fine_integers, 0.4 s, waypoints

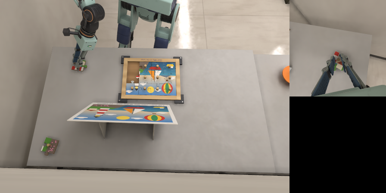R 441 -180 39, 44 -34 -84, -61 -79 0, 24. Base. Camera 775 331 895, -32 -15 -94, -39 92 -1
44081,-17997,3891,26926,-9172,8068,2362,0,0,0

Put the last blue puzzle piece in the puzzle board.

44081,-17997,3691,26924,-9126,8138,2359,-67,95,0
